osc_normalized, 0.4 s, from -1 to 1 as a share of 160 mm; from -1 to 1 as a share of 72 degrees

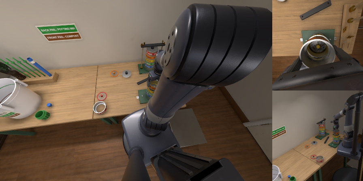R 286 -138 1018, 1 0 -100, -1 -100 0, 100. Base. Head -23 61. Camera 1 128 1555, 45 -19 -87, -38 -92 0

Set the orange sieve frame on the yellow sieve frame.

[-0.001, -0.005, -0.012, 0.000, 0.000, 0.000, -0.65, 0.000, 0.000, 0.000, 0.000, 0.000]
